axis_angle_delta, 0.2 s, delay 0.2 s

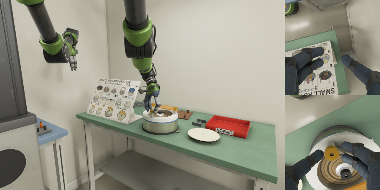R 586 40 134, 3 5 -100, 34 94 6, 30, tips 0 -24 145, 12 23 147, -12 23 146. L 531 685 353, 0 0 -100, 35 94 0, 30, tips 0 24 145, 12 -23 146, -12 -23 146. Base. Camera -185 -452 409, 79 57 -20, 58 -81 -1

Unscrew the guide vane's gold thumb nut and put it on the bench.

right position: 0.0 0.0 0.0; rotation: 0.00 0.01 -1.00 59.7; gripper: 3.0; thumb: 0.0 0.0 0.0; index: 0.0 0.0 0.0; middle: 0.0 0.0 0.0
left position: 0.0 0.0 0.0; thumb: 0.0 0.0 0.0; index: 0.0 -0.1 0.0; middle: 0.0 -0.1 0.0
base: 0.0 0.0 0.0
